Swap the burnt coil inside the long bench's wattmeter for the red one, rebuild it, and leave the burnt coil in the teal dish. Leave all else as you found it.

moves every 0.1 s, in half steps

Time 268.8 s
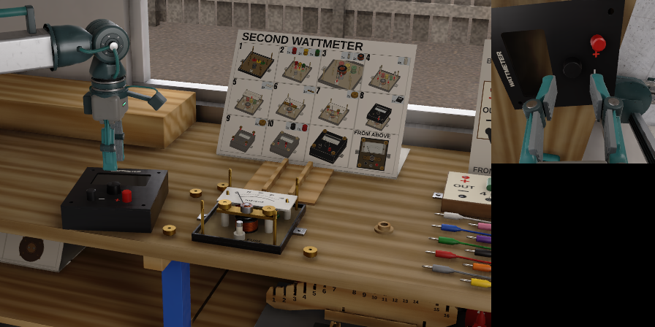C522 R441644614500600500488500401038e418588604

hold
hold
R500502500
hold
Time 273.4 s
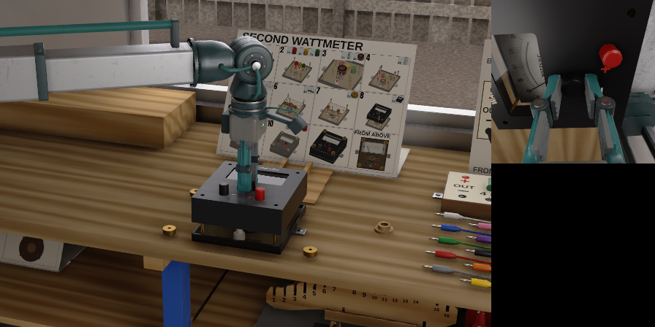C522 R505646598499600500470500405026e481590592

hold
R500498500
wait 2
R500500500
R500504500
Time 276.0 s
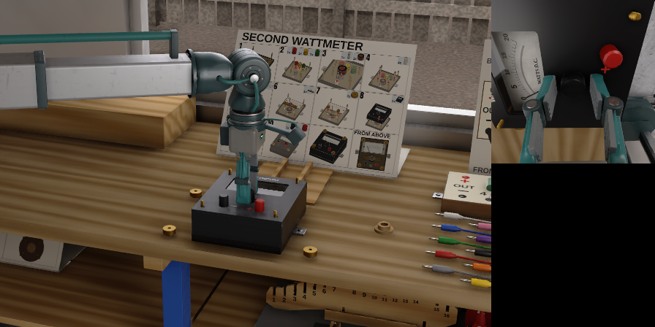C522 R505651598500600500478500403039e481594592

R453442498500410500500
R419440494500402500500
R388456491499400501500
R370478489499400501500
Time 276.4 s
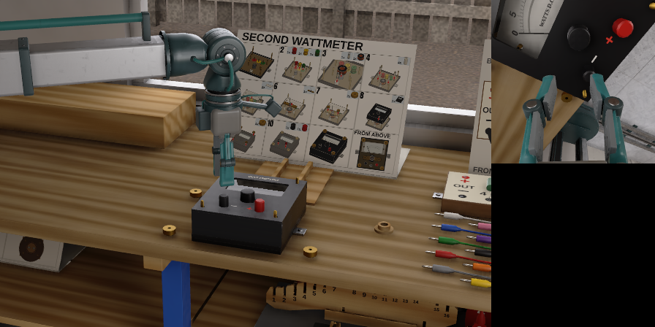C522 R491642597500600500533500405038e470586591

R369512491500400500500
R377546491500400500500
R404580493500398500500
R434600495499398501500
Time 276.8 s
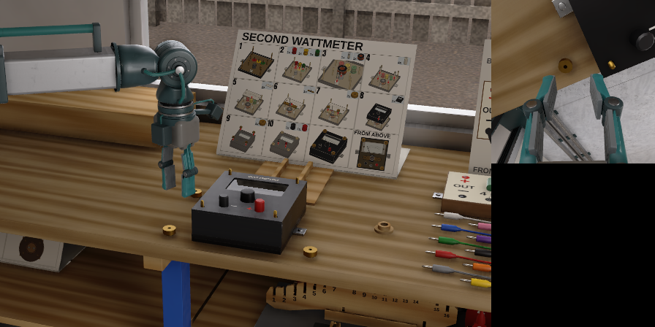C522 R472650595501600500579499439038e449591589

R463600496499398501500
R482584498499404501500
R494552500500432500500
hold
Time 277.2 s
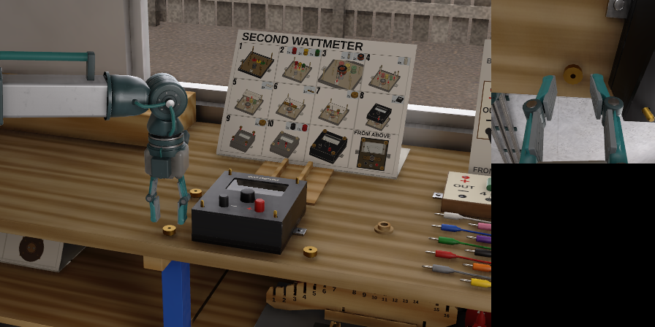C522 R469663595500600500599500484038e445604588

hold
hold
hold
R500512500
R500522500
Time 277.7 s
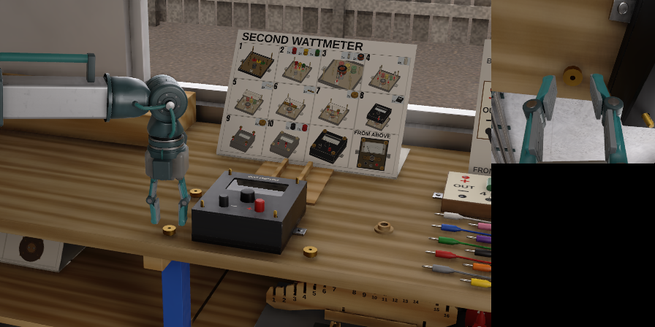C522 R469664595500600500599500486038e445605588

R500530500
R500526500
R500516500
R500508500
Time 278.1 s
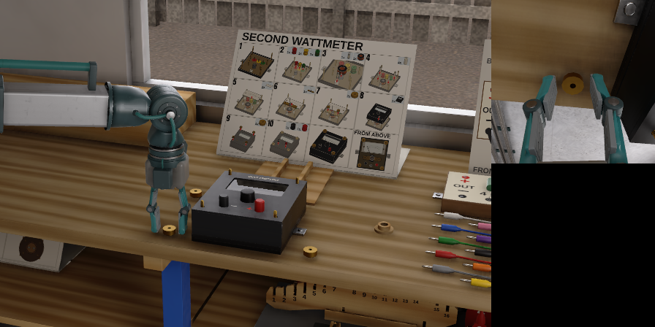C522 R469668595500600500599500486039e445608588

hold
R500500500501498501475
R500500500
hold
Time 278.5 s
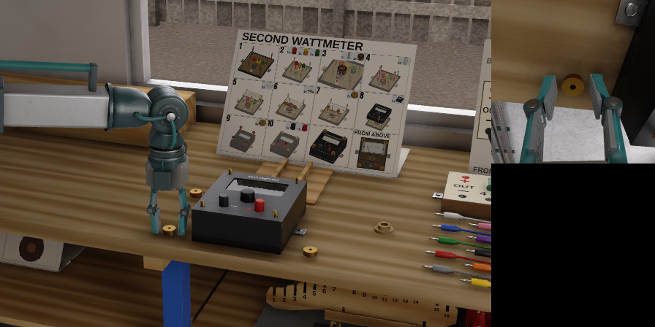C522 R469668595500600500599500487034e445609588

R500500500500500500500
hold
hold
hold
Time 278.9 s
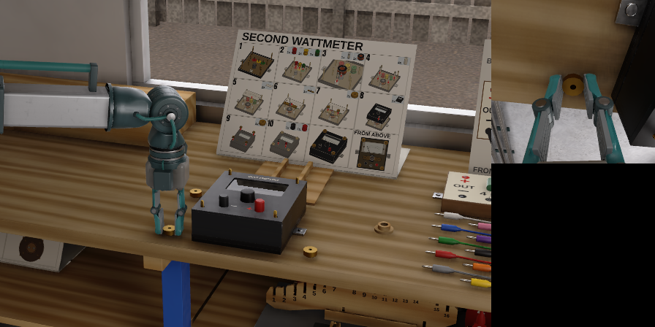C522 R469668595500600500599500487024e445609588

hold
R500484500500462500500
R501464499500424500500
R504436499500392500500
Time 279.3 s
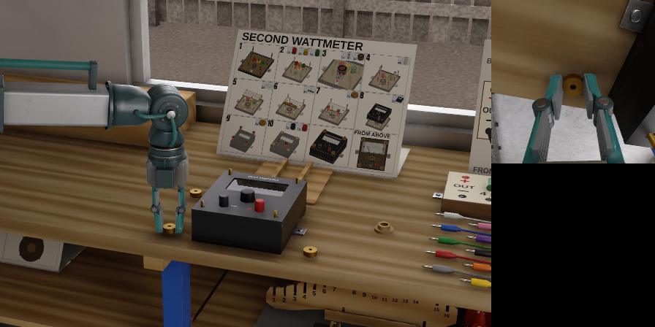C522 R469667595500600500600500496024e445607588

R511418497500382500500
R526404492500380500500
R541402488500378500500
R560418481500378500500
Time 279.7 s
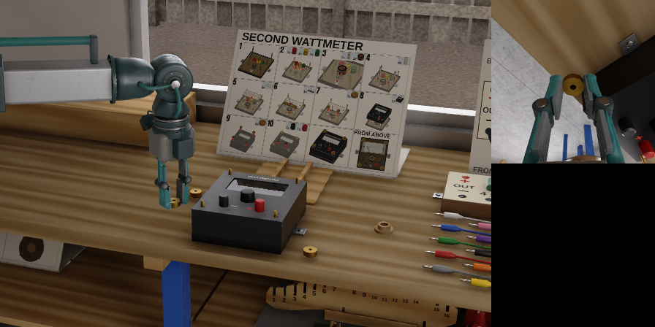C522 R472652594500600500575500566024e448594587

R571442479500378500500
R567476480500380500500
R551502484500386500500
R528518492500418500500
